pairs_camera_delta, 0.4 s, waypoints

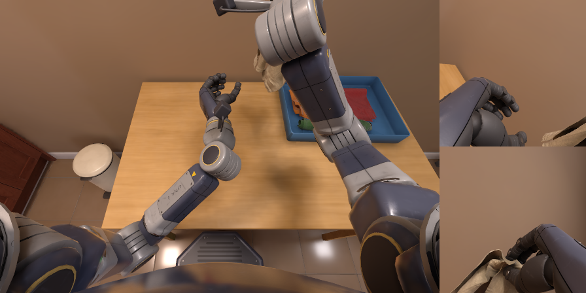R 149 -307 395, 25 -28 93, 22 -92 -33, 0, tips 16 42 123, 22 56 125, 4 55 125, -13 51 122, -27 53 109. L 26 -171 521, 57 -67 48, 82 49 -29, 31, tips 15 -24 124, 21 -70 126, 4 -70 125, -13 -70 122, -27 -72 109. Base. Head 0 60. Camera 1520, 0 -50 -87

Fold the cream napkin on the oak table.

R: position x=+0 y=+0 z=+0 rotation rx=+0.0 ry=+0.0 rz=-0.1 thumb thumb_x=+2 thumb_y=+22 thumb_z=-10 index index_x=-2 index_y=-16 index_z=-6 middle middle_x=+0 middle_y=-6 middle_z=-3 ring ring_x=+0 ring_y=+0 ring_z=+0 little little_x=+0 little_y=-1 little_z=+0 | L: position x=+0 y=+0 z=+0 rotation rx=-0.1 ry=+0.0 rz=+0.2 grip=-1 thumb thumb_x=+0 thumb_y=+0 thumb_z=+0 index index_x=+0 index_y=+0 index_z=+0 middle middle_x=+0 middle_y=+0 middle_z=+0 ring ring_x=+0 ring_y=-2 ring_z=+0 little little_x=+0 little_y=+0 little_z=+0 | base forward=+0 left=+0 turn_left=+0.0
